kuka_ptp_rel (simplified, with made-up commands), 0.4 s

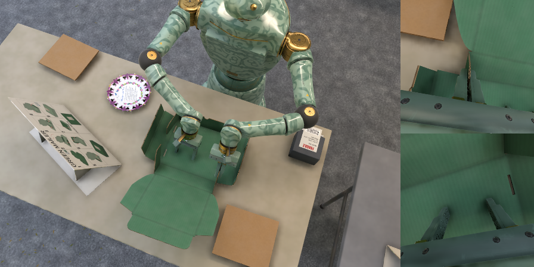R joints 113 11 -108 79 97 -78 96, 659 -30 758, 37 1 -93, 1 -100 0, 70. L joints 107 30 -90 90 80 -88 94, 711 146 834, 59 3 -81, 5 -100 0, 3. Torso joints 144. Base. Camera 1118 222 2140, -38 -15 -91, -40 92 1

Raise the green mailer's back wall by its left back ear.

R: PTP_REL {A1 -0.03, A2 -0.06, A3 0.03, A4 -0.21, A5 0.08, A6 0.01, A7 -0.18}
L: PTP_REL {A1 -1.66, A2 3.41, A3 -3.38, A4 9.76, A5 -3.23, A6 -0.52, A7 7.87}
